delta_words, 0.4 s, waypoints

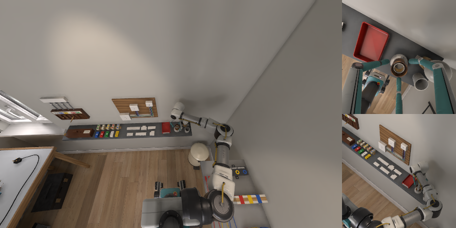R 59 1000 576, 0 100 0, 100 0 -1, 65, tips 0 -39 200, 34 20 200, -34 19 199. Base. Camera 1059, 0 81 59, 100 0 0

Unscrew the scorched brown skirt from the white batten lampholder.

R right 1 down 3 near 1 cw 3 close 1t500502500i498499500m500500500 B500500500
